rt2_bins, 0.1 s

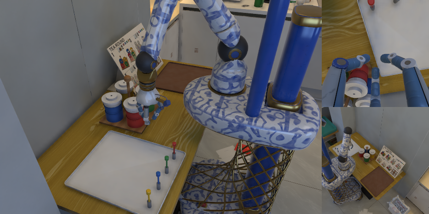R 316 241 896, 1 -1 -100, 72 69 0, 27, tips 0 -21 146, 18 11 146, -19 11 146. Base. Camera -36 970 1558, 30 -74 -60, -93 -37 -1

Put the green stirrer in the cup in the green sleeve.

0 115 140 125 128 128 128 204 128 125 129 133 130 130 124 130 130 128 128 128
